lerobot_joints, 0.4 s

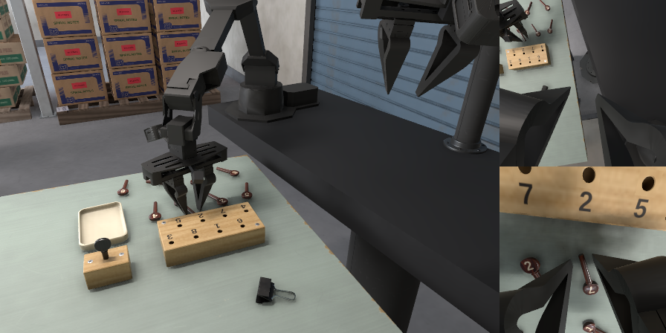R joints 45 40 77 -1 63 123, 424 -115 15, 2 0 -100, 98 21 2, 26. L joints 50 -6 96 16 81 106, 250 161 274, -10 -30 -95, -84 53 -8, 33. Camera 602 426 381, -43 -78 -45, -87 49 -1
{"right_j1.pos": 44.6, "right_j2.pos": 39.8, "right_j3.pos": 76.6, "right_j4.pos": -0.9, "right_j5.pos": 62.9, "right_j6.pos": 122.9, "right_grip.pos": 40, "left_j1.pos": 49.9, "left_j2.pos": -6.5, "left_j3.pos": 96.0, "left_j4.pos": 15.6, "left_j5.pos": 80.9, "left_j6.pos": 105.7, "left_grip.pos": 50}

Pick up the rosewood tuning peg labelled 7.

{"right_j1.pos": 44.7, "right_j2.pos": 40.0, "right_j3.pos": 76.9, "right_j4.pos": -0.7, "right_j5.pos": 62.7, "right_j6.pos": 122.4, "right_grip.pos": 8, "left_j1.pos": 49.8, "left_j2.pos": -6.5, "left_j3.pos": 96.0, "left_j4.pos": 15.6, "left_j5.pos": 80.9, "left_j6.pos": 105.7, "left_grip.pos": 50}
